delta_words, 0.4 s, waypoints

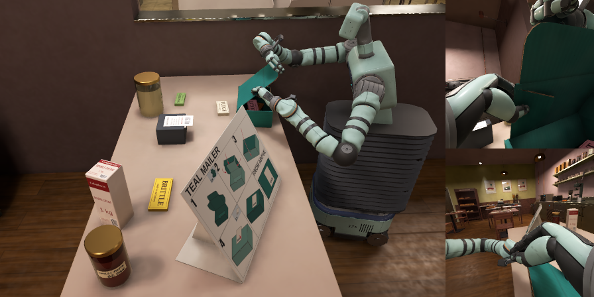R 256 584 1371, 64 56 -52, -49 -23 -84, 0, tips 12 35 104, 18 43 106, 3 41 105. L 146 688 1353, -40 44 81, 68 73 -6, 1, tips 12 -33 102, 17 -47 103, 5 -46 105. Base. Camera 851, -1 59 80, 100 1 0

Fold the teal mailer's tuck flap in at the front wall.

R right 16 down 34 tipleft 6 open 1t501503499i500498499m500499499 L left 1 down 1 away 1 tipaway 0 close 1t501483492i500507497m499513493 B500500500
